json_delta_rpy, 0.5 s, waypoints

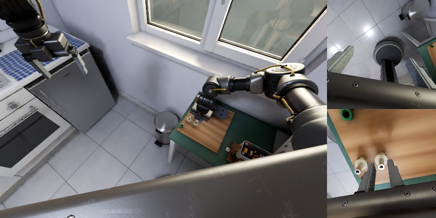R 471 -287 70, 0 0 -100, -70 -72 0, 26. L 531 253 481, 0 0 -100, 0 -100 0, 110. Base. Camera 119 -12 799, 54 -10 -84, -18 -98 0

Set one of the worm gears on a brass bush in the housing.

{"right": {"position": {"x": -0.2, "y": 0.4, "z": -12.7}, "rotation": {"roll": 0.0, "pitch": -0.1, "yaw": 0.0}}, "left": {"position": {"x": 0.0, "y": -0.1, "z": 0.0}}, "base": {"forward": 0.0, "left": -0.1, "turn_left": 0.0}}
